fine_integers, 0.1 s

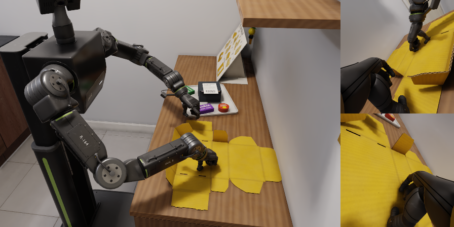R 552 -54 -2, 2 -1 -100, 69 73 0, 21, tips 11 16 89, 14 62 89, 5 36 61, -8 34 54, -18 33 49. L 481 161 82, 19 -15 -97, -77 60 -24, 28, tips 13 -11 90, 13 -68 91, 5 -36 62, -8 -34 56, -18 -33 50. Base. Camera 526 -858 801, -12 82 -56, 99 13 -2
55196,-5387,-179,11554,28997,-42,2058,1064,1609,8876,1395,6210,8903,509,3646,6109,-808,3435,5426,-1819,3340,4853,48102,16064,8171,-13253,27118,-3290,2838,1295,-1115,9040,1303,-6779,9129,506,-3647,6220,-833,-3400,5578,-1783,-3290,5025,0,0,0

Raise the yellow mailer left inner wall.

55139,-5465,-1877,11590,29055,22,2474,1324,1335,9004,1351,6394,9071,510,3647,6120,-811,3441,5355,-1799,3346,4813,49334,22660,6664,-14081,26721,-3001,2806,1315,-1142,9053,1250,-6732,9130,507,-3647,6229,-836,-3398,5584,-1761,-3293,5033,-4,-3,-1
